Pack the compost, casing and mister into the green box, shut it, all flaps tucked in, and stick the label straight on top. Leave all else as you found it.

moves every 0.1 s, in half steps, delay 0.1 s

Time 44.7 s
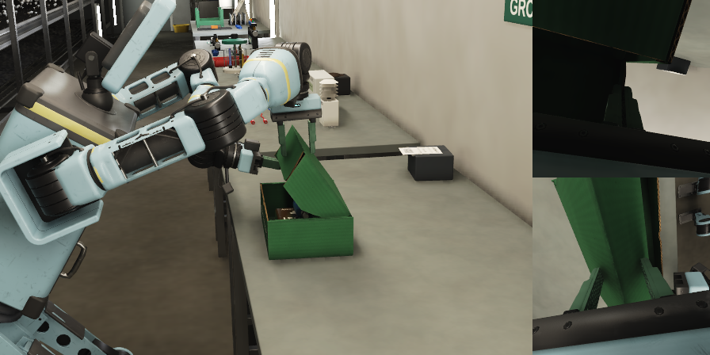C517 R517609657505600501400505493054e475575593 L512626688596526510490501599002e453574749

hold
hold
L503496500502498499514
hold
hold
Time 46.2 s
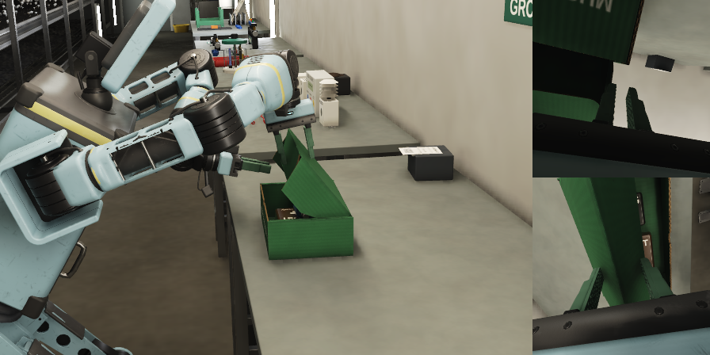C517 R516613656519598501402519493058e475575587 L499628694595526517482500598016e452574751

R472544497503500469500 L554456587453474500540e443506591
R475544498502500467503 L553448586445478496540e436512589
R477546498501500470500 L543448586440480490532e431520589
R483548498502500475500e501508489 L532452588439482489500e427530584
R483542498502498490500e501508494 L525454589440484487500e425530575
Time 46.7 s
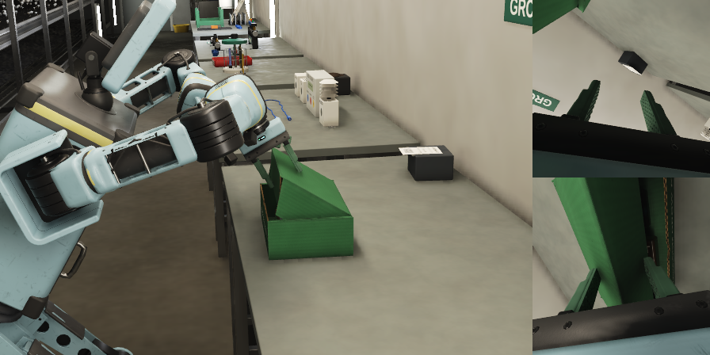C517 R509624656549587502413549495063e474577579 L511616718591534525462541583066e437577774

R484526500499500511506 L522456586443484485500e431526560
R483514498498500525500 L520462571451488488500
R480508498498500533500 L516470554464490491500
R480508498498500535500 L508484532478494495500
R480508498498500535506
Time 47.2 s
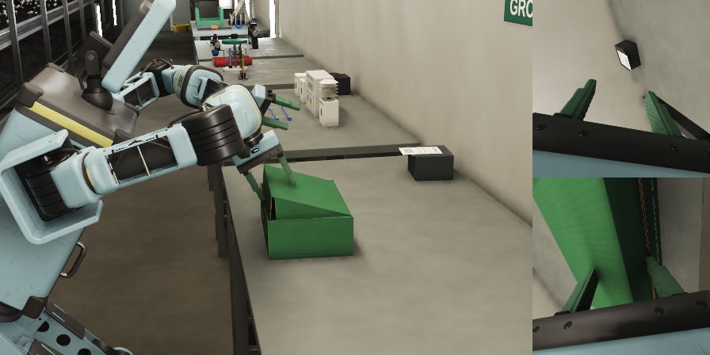C517 R504631656541591502409541495069e475578578 L517606738591536520459578548069e420584789

R483514498497500534500
R486518499497500534500
R489524499498500525500
R492528499499500514500 L500500500
R494526499
